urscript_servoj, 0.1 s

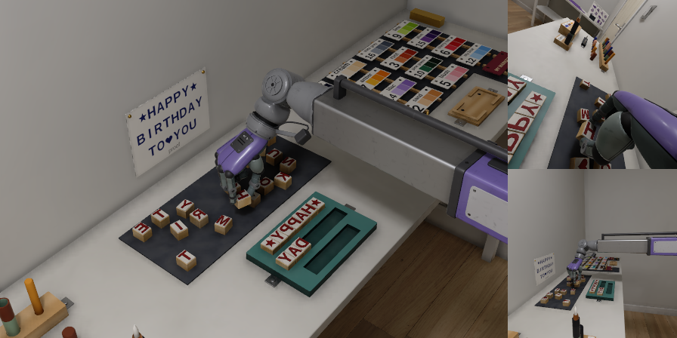R joints -3 89 263 36 -81 -80, 798 151 864, 0 0 -100, 18 98 0, 8, tips 15 26 122, 16 66 123, 7 32 76, -8 29 69, -17 31 60. Torso joints 584. Base. Camera 38 776 1743, 58 -51 -64, -67 -74 -2
servoj([-0.0519, 1.5466, 0.263, 0.6342, -1.4124, -1.3947])
rq_move(233)
set_thumb([0.015, 0.026, 0.122])
set_index([0.016, 0.066, 0.123])
set_middle([0.007, 0.032, 0.076])
set_ring([-0.008, 0.029, 0.069])
set_little([-0.017, 0.031, 0.060])
set_torso([0.584])
set_base([0.000, 0.000, 0.0000])

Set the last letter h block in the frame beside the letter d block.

servoj([-0.0516, 1.5529, 0.199, 0.5832, -1.2583, -1.1552])
rq_move(255)
set_thumb([0.016, 0.038, 0.118])
set_index([0.017, 0.054, 0.121])
set_middle([0.007, 0.031, 0.072])
set_ring([-0.008, 0.028, 0.065])
set_little([-0.017, 0.031, 0.058])
